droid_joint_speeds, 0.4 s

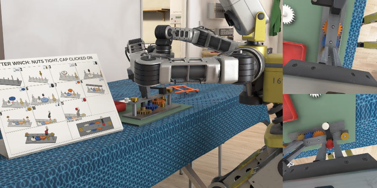R joints 107 23 -90 97 -74 94 -92, 411 -45 131, 0 0 -100, -22 -98 0, 23. L joints 88 35 -77 97 102 -88 -44, 440 74 89, -7 -30 -95, -95 30 -3, 13. Torso joints 237. Base. Camera -129 1415 367, 40 -90 -19, -92 -40 0

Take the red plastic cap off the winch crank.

[-0.01, 0.35, -0.09, 0.02, -0.05, 0.00, -0.34, 1.00, 0.10, -0.02, 0.07, -0.03, 0.08, -0.11, -0.04, 0.89, -0.001, 0.000, 0.000, 0.000]
